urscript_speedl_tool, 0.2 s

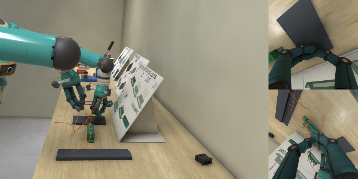R -187 316 1013, 39 92 -3, -76 34 55, 0, tips 0 -2 146, 12 2 147, -12 3 147. L -130 402 1182, -7 100 -3, 39 5 92, 2, tips 0 12 130, 12 -3 129, -12 -12 131. Base. Camera 435, 2 22 98, 100 -9 0

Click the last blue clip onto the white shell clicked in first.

speedl(in_tool([-0.007, -0.037, -0.004, 0.00, 0.00, 0.00]), a=5) # right
rq_move(254) # right
set_thumb([0.000, 0.000, 0.000]) # right
set_index([0.000, 0.000, 0.000]) # right
set_middle([0.000, 0.000, 0.000]) # right
speedl(in_tool([0.000, 0.000, 0.000, 0.00, 0.00, 0.00]), a=5) # left
rq_move(255) # left
set_thumb([0.000, 0.000, 0.000]) # left
set_index([0.000, 0.000, 0.000]) # left
set_middle([0.000, 0.000, 0.000]) # left
set_base([0.000, 0.000, 0.00])
